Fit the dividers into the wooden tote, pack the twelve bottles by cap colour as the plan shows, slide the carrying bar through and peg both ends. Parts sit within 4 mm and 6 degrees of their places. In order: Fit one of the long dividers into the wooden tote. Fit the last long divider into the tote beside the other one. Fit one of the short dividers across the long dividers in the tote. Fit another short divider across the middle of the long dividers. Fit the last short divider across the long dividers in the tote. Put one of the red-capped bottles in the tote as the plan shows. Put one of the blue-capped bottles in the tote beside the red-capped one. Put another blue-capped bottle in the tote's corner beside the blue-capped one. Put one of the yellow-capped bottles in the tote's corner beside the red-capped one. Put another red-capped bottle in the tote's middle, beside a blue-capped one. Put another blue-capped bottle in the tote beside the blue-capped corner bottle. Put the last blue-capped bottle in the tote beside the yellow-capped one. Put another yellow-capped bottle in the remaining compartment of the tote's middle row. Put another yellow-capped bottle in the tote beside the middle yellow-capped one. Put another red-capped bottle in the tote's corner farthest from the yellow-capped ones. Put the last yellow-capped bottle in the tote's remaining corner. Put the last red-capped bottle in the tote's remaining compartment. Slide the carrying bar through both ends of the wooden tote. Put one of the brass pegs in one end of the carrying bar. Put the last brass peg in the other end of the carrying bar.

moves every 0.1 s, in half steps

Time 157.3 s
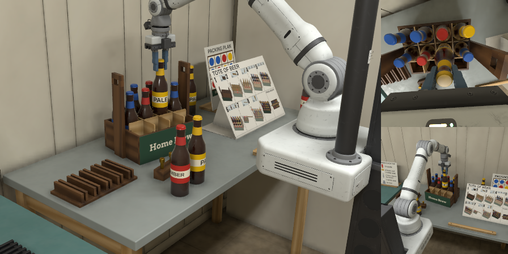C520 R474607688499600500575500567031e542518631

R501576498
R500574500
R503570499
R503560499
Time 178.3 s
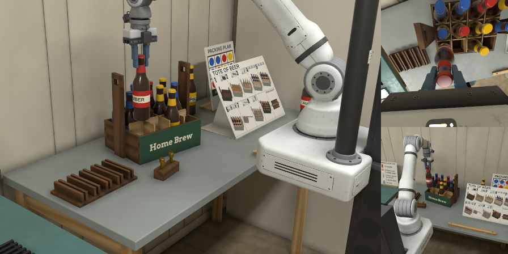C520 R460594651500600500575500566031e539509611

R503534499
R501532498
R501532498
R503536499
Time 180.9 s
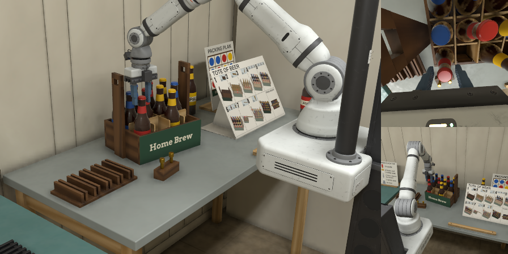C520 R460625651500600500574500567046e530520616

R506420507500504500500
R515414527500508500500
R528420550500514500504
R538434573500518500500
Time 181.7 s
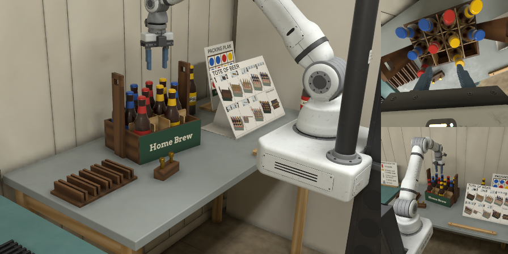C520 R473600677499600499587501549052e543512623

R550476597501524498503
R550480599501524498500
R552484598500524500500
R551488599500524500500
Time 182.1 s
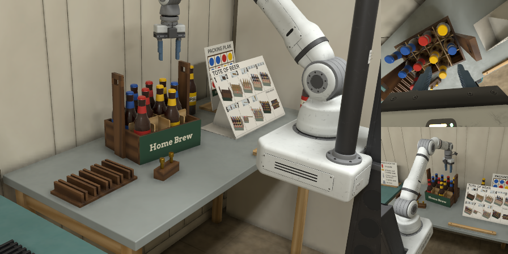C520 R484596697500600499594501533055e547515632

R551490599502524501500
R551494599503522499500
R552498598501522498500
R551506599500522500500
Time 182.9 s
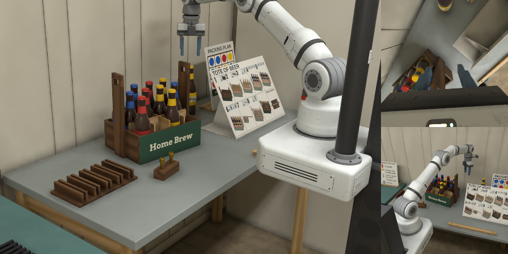C520 R503600733500600499600500507055e553534655

R514564525503508499500
R506558507
R499544502
R500526500
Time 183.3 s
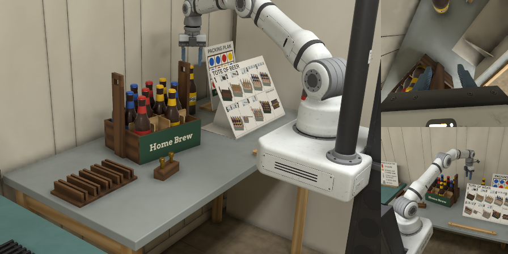C520 R505613737500600500600500503055e552539658

hold
hold
hold
hold
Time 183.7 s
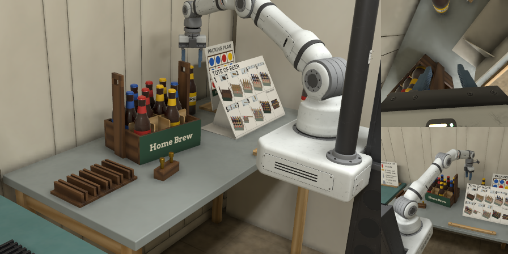C520 R505613736500600500600500503055e552539658

B504500498
B512500494
B520500488
B527499480
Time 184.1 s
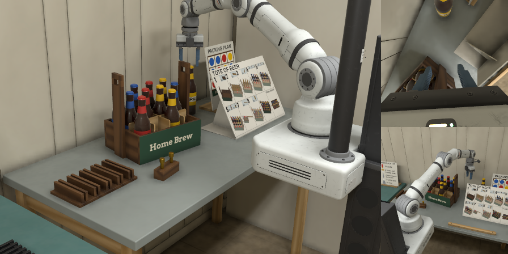C520 R502613740500600500600500503055e549539661

B534499474
R503500503 B539498472
R499502502 B543497470
B544496469
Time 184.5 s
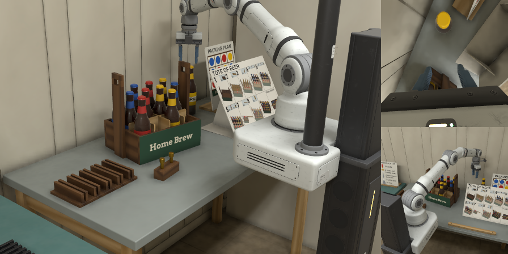C520 R501613756500600500600500496055e544539675

B543496472
R500500500 B540495478
B536494485
R498500500 B529493493
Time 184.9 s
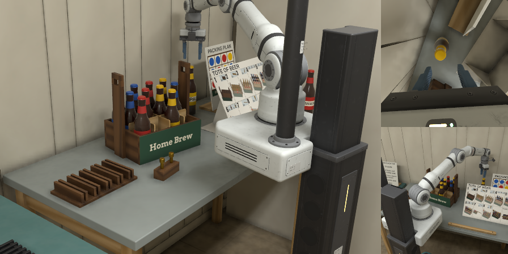C520 R505613775500600500599500487055e540539690

R498500498 B521492502
B513491507
hold
hold
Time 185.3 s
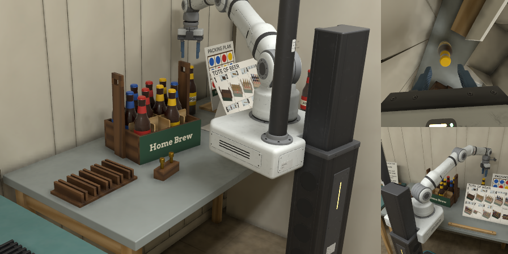C520 R503614780500600500599500486055e537539695

hold
hold
hold
R505514503500496500500 B500500500
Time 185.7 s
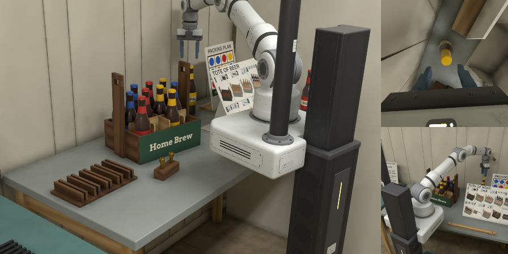C520 R502613780500600500599500487055e536539695

R509532504500494500500
R511550504500494500500
R505556503
R502560502500498500500
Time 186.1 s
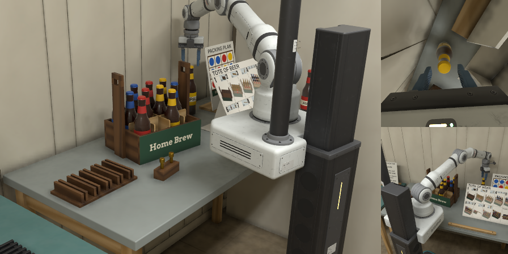C520 R504624781500600500600500490055e537542696

R502556500
R500546498
R500536498
R500520500
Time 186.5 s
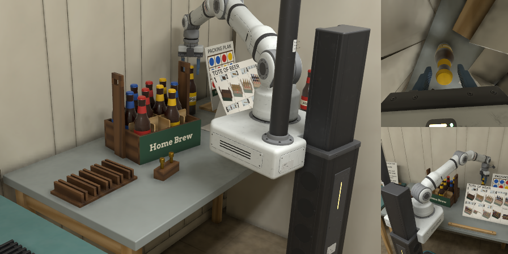C520 R504633781500600500600500490055e536546698

hold
hold
R500498500500500500460
R500498500500500500460
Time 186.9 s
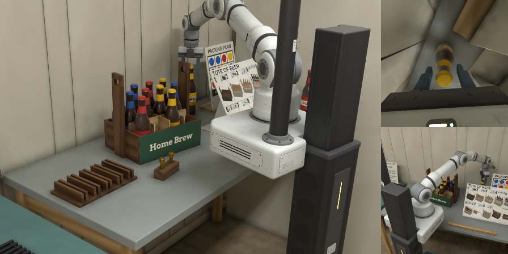C520 R504633781500600500600500490048e536547698

R500500500500500500460
R500500498500500500460
R500500498500500500466
hold
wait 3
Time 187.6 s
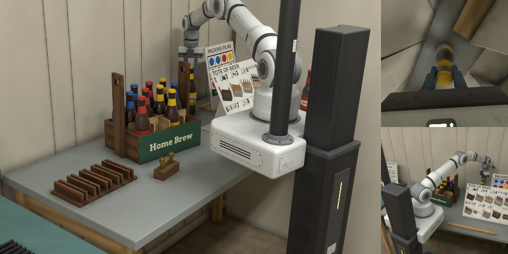C520 R504633781500600500600500490031e536547698

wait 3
R502480498
R502456498498498500500
R505420495500494500500
R507396485502490500500
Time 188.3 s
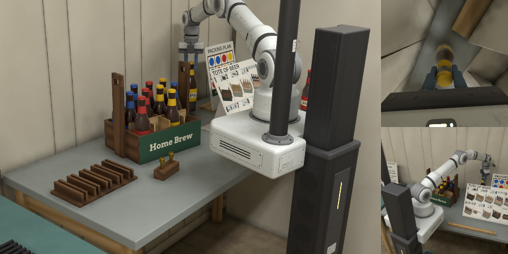C520 R504628781501600499600499492031e537543697

R514386470502486500500
R517386457500484500500
R521392447500482500500
R520394441500480500500
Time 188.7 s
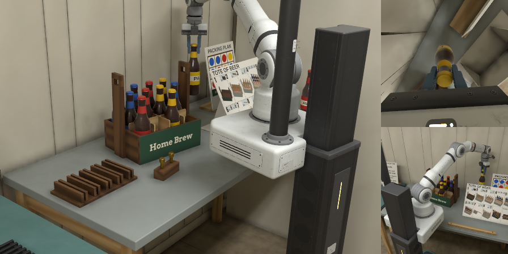C520 R508604773501600500600499503031e540526688

R520398433502480500500
R519402426502480502500
R519406420500478502500
R516410415500478500500
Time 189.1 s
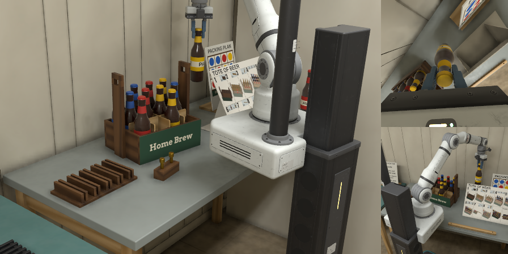C520 R512585758500600500598500518031e546508673

R512414415500478500500
R507416409500476500500
R505418407500476500500
R501422406500476500500
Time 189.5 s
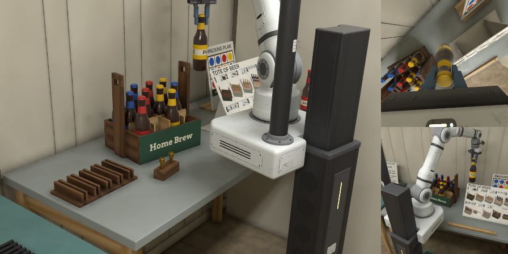C520 R513568740500600500594500534031e551495656

R496426403500478500500
R492430400500478500500
R486434399500478500500
R483438396500478500500
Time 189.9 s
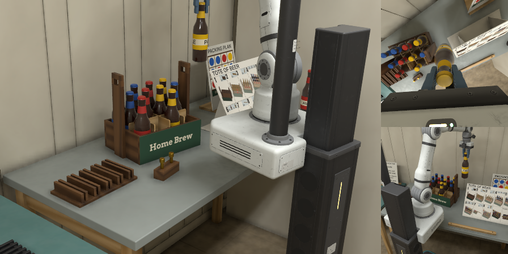C520 R512556722500600500589500547031e556488638

R475446395500480500500
R469454393500482500500
R463472394500482502500
R460494400500484502500
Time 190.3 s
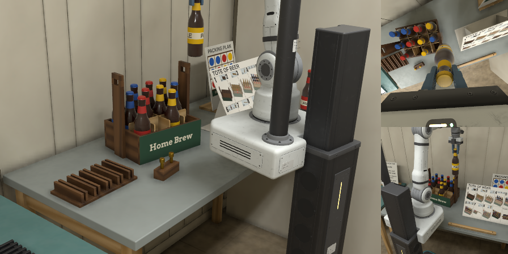C520 R507547701500600500581500558031e562484624

R463528421500486500500
R472560447500488500500
R485590474
R494606491498496500500
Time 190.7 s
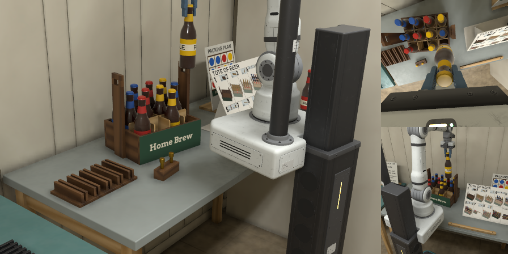C520 R500558686499600501575500566031e564483619

R498614498
R500614500
R502608498
R502596498
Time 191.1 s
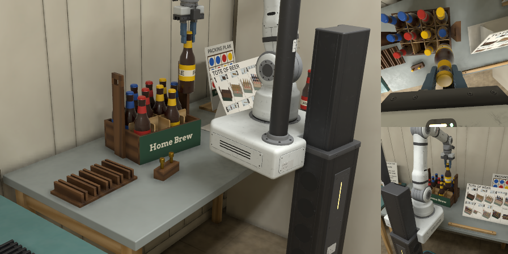C520 R500581686499600501574500567031e559484624

R500574498
R500550500
R500524498
R502506498
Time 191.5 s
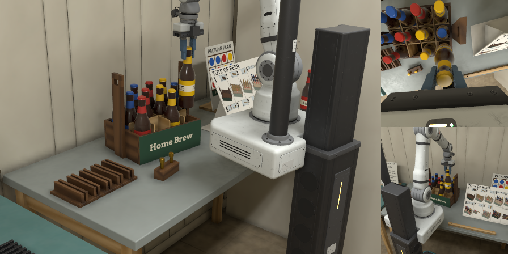C520 R500594686500600500574500567031e554486629

hold
hold
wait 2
R500494500
hold
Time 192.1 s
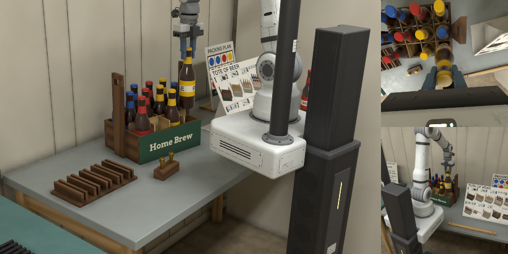C520 R500594686500600500574500567031e554486629

hold
hold
R498512500
R496526499
R496534499
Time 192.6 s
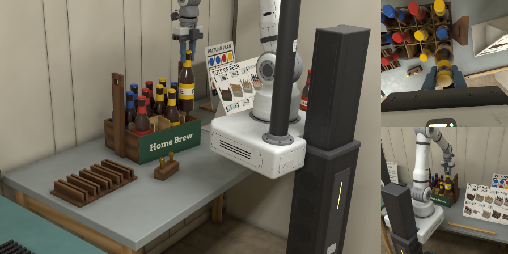C520 R499597686499600500575500567031e553486630

R498532498500500498500
R500532498
R500536498
R502552500
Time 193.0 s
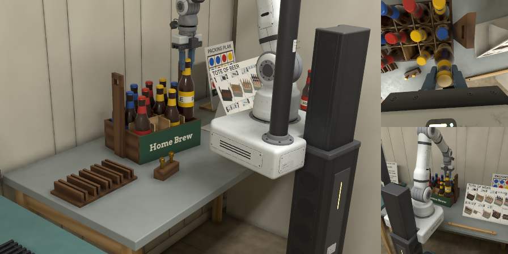C520 R499606686500600501575499567031e549488633

R502566500
R502574498
R500574498
R500570498
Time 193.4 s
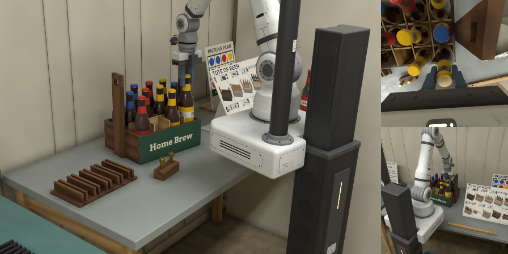C520 R499620686500600501575499567031e542492641

R500562498
R502546500
R502530498
R502512498
